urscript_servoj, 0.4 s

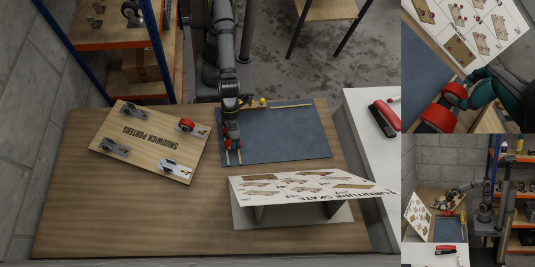R joints 42 -4 46 118 5 28 -2, 479 52 82, 0 0 -100, 100 7 0, 39, tips 13 14 105, 20 65 105, 6 65 105. Torso joints 410. Base. Camera 842 -33 890, -44 -4 -90, 1 100 -5
servoj([0.7335, -0.0690, 0.8105, 2.0650, 0.0787, 0.4828, -0.0397])
rq_move(133)
set_thumb([0.013, 0.014, 0.105])
set_index([0.020, 0.065, 0.105])
set_middle([0.006, 0.065, 0.105])
set_torso([0.410])
set_base([0.000, 0.000, 0.0000])

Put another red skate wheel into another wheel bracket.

servoj([0.7331, -0.0462, 0.8157, 2.0843, 0.0556, 0.4482, -0.0210])
rq_move(175)
set_thumb([0.013, 0.020, 0.105])
set_index([0.020, 0.057, 0.105])
set_middle([0.006, 0.057, 0.105])
set_base([0.000, 0.000, 0.0001])
